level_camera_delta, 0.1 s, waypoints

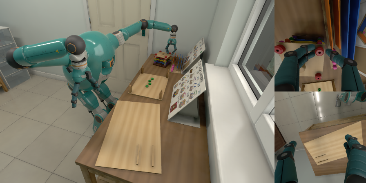R -227 415 557, 0 100 0, 44 0 90, 126, tips 0 -75 146, 12 74 147, -12 74 147. L 362 543 1509, 0 100 -1, 85 -1 -53, 28, tips 0 23 145, 12 -22 146, -12 -21 146. Base. Camera 666, 2 57 82, 100 -3 0

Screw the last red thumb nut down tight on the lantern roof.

R500500500 L499499502500415500499t500500500i500500500m500500500 B500500500
